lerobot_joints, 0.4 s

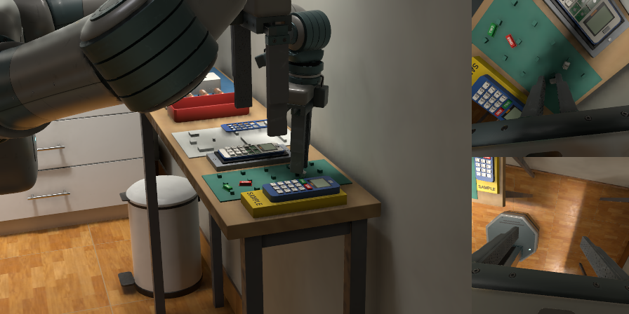R joints 132 67 -100 123 -60 105 -121, 417 -363 254, 0 0 -100, 0 -100 0, 128. L joints 97 12 -101 86 -81 84 35, 617 -3 28, -4 4 -100, 61 79 0, 22. Torso joints 595. Camera 92 -1325 555, 27 90 -34, 95 -30 -3
{"right_j1.pos": 131.8, "right_j2.pos": 67.0, "right_j3.pos": -100.0, "right_j4.pos": 123.2, "right_j5.pos": -60.5, "right_j6.pos": 104.7, "right_j7.pos": -121.3, "right_grip.pos": 100, "left_j1.pos": 97.2, "left_j2.pos": 12.0, "left_j3.pos": -100.6, "left_j4.pos": 85.8, "left_j5.pos": -80.7, "left_j6.pos": 84.2, "left_j7.pos": 34.8, "left_grip.pos": 17, "t1.pos": 594.6}

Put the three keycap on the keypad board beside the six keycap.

{"right_j1.pos": 131.8, "right_j2.pos": 67.0, "right_j3.pos": -100.0, "right_j4.pos": 123.2, "right_j5.pos": -60.5, "right_j6.pos": 104.7, "right_j7.pos": -121.3, "right_grip.pos": 100, "left_j1.pos": 96.7, "left_j2.pos": 11.0, "left_j3.pos": -100.5, "left_j4.pos": 82.3, "left_j5.pos": -80.6, "left_j6.pos": 84.2, "left_j7.pos": 35.1, "left_grip.pos": 17, "t1.pos": 594.6}
